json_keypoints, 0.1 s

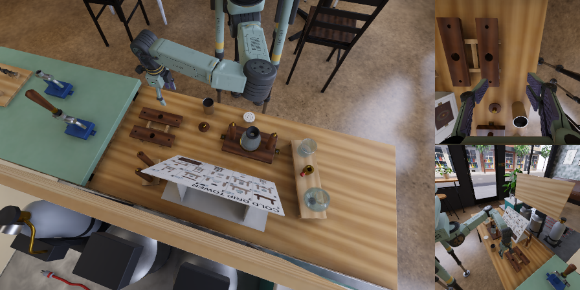R 547 -234 133, 0 1 -100, -100 -5 0, 74. Base. Camera 975 162 843, -36 -15 -92, -32 95 -3
{"arm": {"points": [546.6, -234.4, 252.9, 593.6, -231.3, 132.9, 499.5, -236.3, 132.9]}, "base": [0.0, 0.0, 0.000]}

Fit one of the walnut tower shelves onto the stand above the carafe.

{"arm": {"points": [546.3, -234.4, 253.0, 593.4, -231.3, 133.0, 499.3, -236.4, 133.0]}, "base": [3.3, -22.5, 0.000]}
